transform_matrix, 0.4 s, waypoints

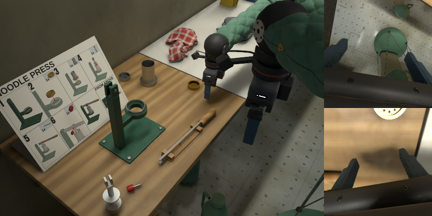R 659 -147 41, -1 0 -100, 0 -100 0, 78. L 445 312 376, 0 0 -100, 0 -100 0, 110. Base. Camera 433 799 821, 31 -66 -68, -91 -42 0
right matrix: 1.000 0.000 -0.006 0.659 0.000 -1.000 0.005 -0.147 -0.006 -0.005 -1.000 0.041; gripper: 0.078
left matrix: 1.000 0.001 -0.001 0.445 0.001 -1.000 -0.002 0.312 -0.001 0.002 -1.000 0.376; gripper: 0.110
base: 0.000 0.000 0.000

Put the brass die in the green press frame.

right matrix: 1.000 0.000 -0.006 0.728 0.000 -1.000 0.005 -0.180 -0.006 -0.005 -1.000 0.074
left matrix: 1.000 0.001 -0.002 0.445 0.001 -1.000 -0.002 0.312 -0.002 0.002 -1.000 0.376
